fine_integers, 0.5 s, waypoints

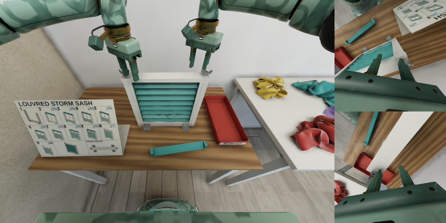R 599 -126 1089, 0 -1 -100, 64 77 -1, 46. L 536 137 1089, 0 0 -100, 60 80 0, 46. Base. Head 0 50. Camera 163 0 1321, 64 0 -77, 0 -100 0
59884,-12554,108883,10601,29555,-130,4587,53606,13667,108850,10017,29771,-21,4639,0,0,0,-15,8729

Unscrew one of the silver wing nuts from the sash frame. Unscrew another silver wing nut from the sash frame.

56481,-13949,108883,9841,29826,-82,4561,56809,15262,109050,9368,29933,15,4613,0,58,1,9,8723
